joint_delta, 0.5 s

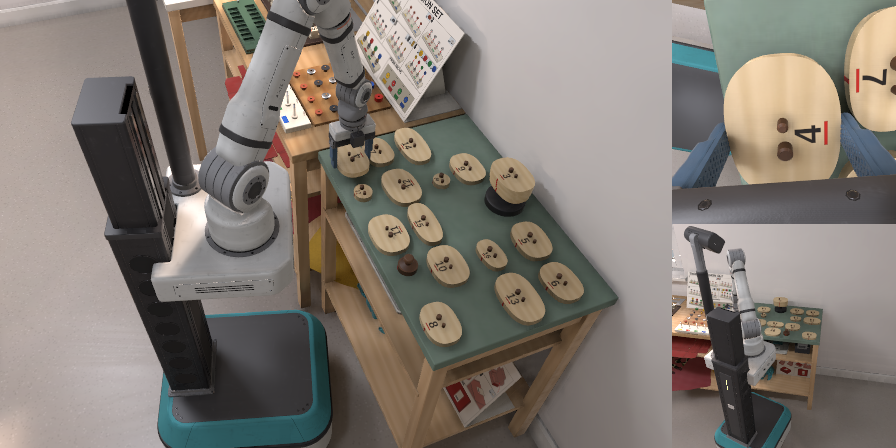R joints -46 30 130 0 20 -62, 334 287 44, 0 0 -100, 95 30 0, 85. Torso joints 486. Base. Camera 183 -897 1156, 6 65 -76, 100 -8 1

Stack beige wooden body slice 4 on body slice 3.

R637490388493622844489 B500500500
